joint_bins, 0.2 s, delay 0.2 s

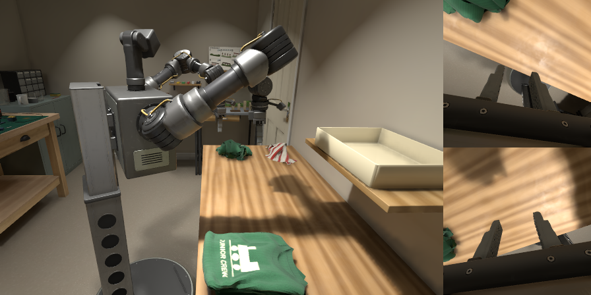R joints 132 27 -115 114 -71 27 34, 484 -200 266, 8 -2 -100, -63 -78 -4, 50. L joints 122 21 -111 110 -71 25 -16, 486 154 214, 0 0 -100, -24 -97 0, 40. Torso joints 679. Base. Camera -132 -950 566, 47 81 -34, 87 -49 2

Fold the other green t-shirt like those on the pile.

128 128 128 128 128 128 128 117 128 128 128 128 128 128 127 93 128 128 128 130
